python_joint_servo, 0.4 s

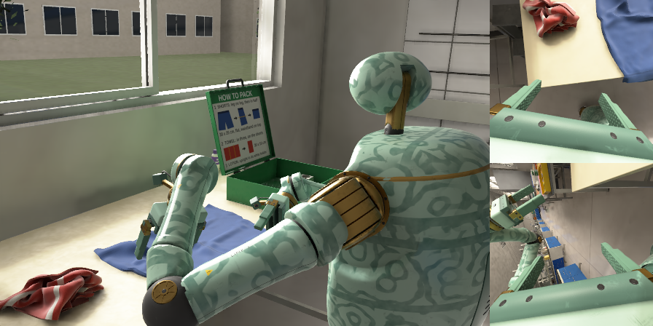R joints 49 33 -60 124 98 -55 70, 339 59 194, -9 91 -40, 16 -38 -91, 109. L joints 54 54 -35 131 109 -133 84, 453 267 220, 42 -1 -91, -31 -94 -13, 110. Torso joints 333. Base. Camera -224 954 684, 55 -79 -27, -82 -57 3
right.servo_j([0.853, 0.580, -1.050, 2.167, 1.704, -0.967, 1.217])
right.gripper.move(0.109)
left.servo_j([0.940, 0.938, -0.604, 2.287, 1.896, -2.322, 1.458])
left.gripper.move(0.110)
torso.move(0.333)
base.move(0.000, 0.000, 0.000)

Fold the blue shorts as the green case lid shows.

right.servo_j([0.603, 0.570, -0.983, 2.138, 1.575, -0.338, 0.833])
left.servo_j([0.945, 0.939, -0.606, 2.287, 1.901, -2.324, 1.461])
torso.move(0.332)
